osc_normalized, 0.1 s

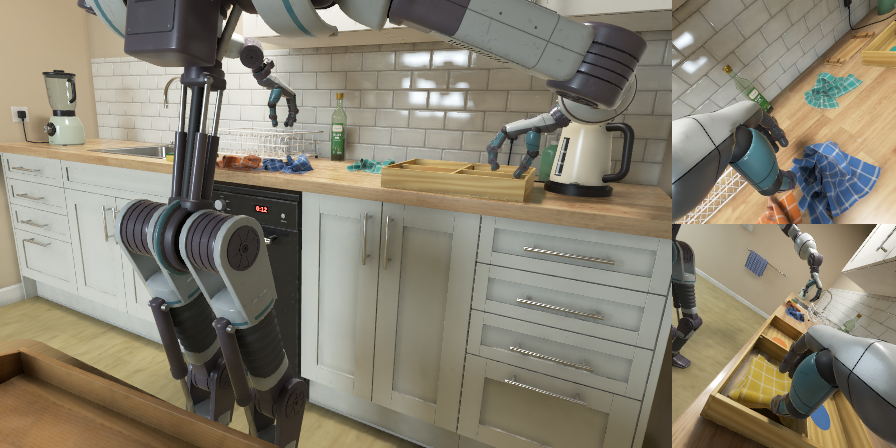R 634 -459 988, 0 25 -97, 1 97 25, 41, tips 21 24 154, 30 86 154, 6 86 154. L 680 323 1084, 1 1 -100, -97 26 0, 45, tips 22 -25 153, 30 -91 154, 6 -91 155. Base. Camera -653 -606 1128, 86 45 -25, 47 -88 3

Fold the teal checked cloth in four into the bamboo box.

[0.004, 0.020, 0.047, -0.015, -0.001, -0.028, 0.40, 0.001, 0.006, -0.005, 0.000, 0.000, 0.000, 0.000, 0.000, 0.000, 0.000, 0.000, 0.000, 0.000, 0.000, 0.000, 0.23, 0.000, 0.000, 0.000, 0.000, 0.000, 0.000, 0.000, 0.000, 0.000, 0.000, 0.000, 0.000]
